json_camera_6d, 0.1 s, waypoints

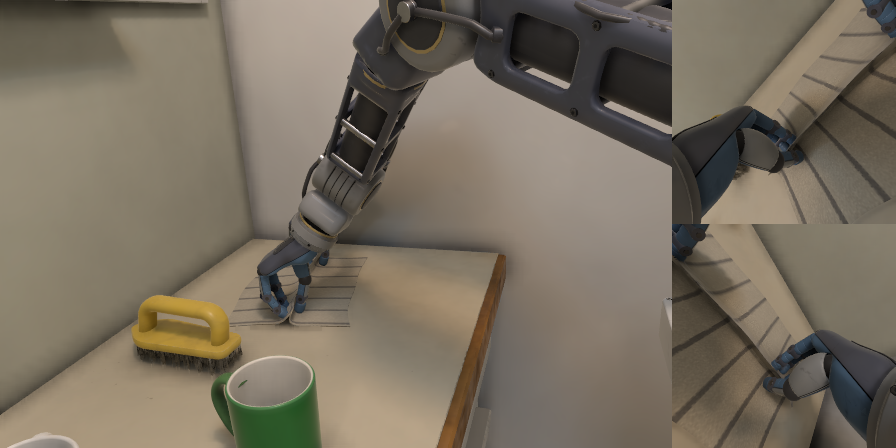R -43 62 964, 9 94 32, -99 4 17, 11, tips 13 20 104, 18 40 104, 4 48 105, -10 38 102. L -70 118 803, 9 94 32, 99 -4 -17, 7, tips 12 -24 105, 18 -44 106, 4 -44 106, -11 -39 102. Camera 374, -9 -94 -32
{"right": {"position": [-0.043, 0.062, 0.964], "rotation": [-0.146, 0.329, -0.933, -0.985, 0.036, 0.167], "gripper": 0.011, "thumb": [0.013, 0.020, 0.104], "index": [0.018, 0.040, 0.104], "middle": [0.004, 0.048, 0.105], "ring": [-0.010, 0.038, 0.102]}, "left": {"position": [-0.070, 0.118, 0.803], "rotation": [0.147, -0.329, 0.933, 0.985, -0.036, -0.168], "gripper": 0.007, "thumb": [0.012, -0.024, 0.105], "index": [0.018, -0.044, 0.106], "middle": [0.004, -0.044, 0.106], "ring": [-0.011, -0.039, 0.102]}}

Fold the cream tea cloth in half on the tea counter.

{"right": {"position": [-0.042, 0.064, 0.964], "rotation": [-0.145, 0.329, -0.933, -0.985, 0.038, 0.166], "gripper": 0.008, "thumb": [0.013, 0.021, 0.104], "index": [0.018, 0.038, 0.104], "middle": [0.004, 0.045, 0.105], "ring": [-0.010, 0.039, 0.102]}, "left": {"position": [-0.070, 0.121, 0.803], "rotation": [0.157, -0.325, 0.933, 0.984, -0.030, -0.176], "gripper": 0.000, "thumb": [0.012, -0.026, 0.104], "index": [0.018, -0.041, 0.105], "middle": [0.004, -0.040, 0.105], "ring": [-0.010, -0.038, 0.102]}}
